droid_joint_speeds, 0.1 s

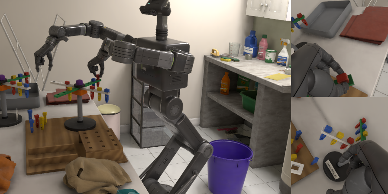R joints 124 62 -119 92 99 -52 10, 545 -341 1091, 1 3 -100, 95 30 2, 38, tips 15 12 124, 15 86 125, 6 44 74, -10 40 66, -22 39 60. L joints 104 0 -91 108 74 -54 69, 278 -216 1060, -21 -16 -97, -60 80 0, 7, tips 15 -31 124, 15 -62 126, 7 -45 63, -11 -43 56, -22 -42 51. Torso joints 317. Base. Camera 1043 1523 1542, -51 -81 -30, -85 52 4

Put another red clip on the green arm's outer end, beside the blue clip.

[-0.32, -0.63, -0.04, -0.14, -0.17, 0.33, 0.43, 0.77, 0.000, 0.027, 0.000, 0.000, -0.035, 0.000, 0.000, 0.000, 0.000, 0.000, 0.000, 0.000, 0.000, 0.000, 0.000, 0.28, 0.35, 0.08, 0.19, 0.32, -0.14, 0.00, 0.83, 0.004, 0.021, 0.000, 0.000, -0.026, 0.000, 0.000, 0.015, 0.021, 0.003, 0.020, 0.029, -0.002, 0.006, 0.022, 0.007, 0.000, 0.000, 0.00]
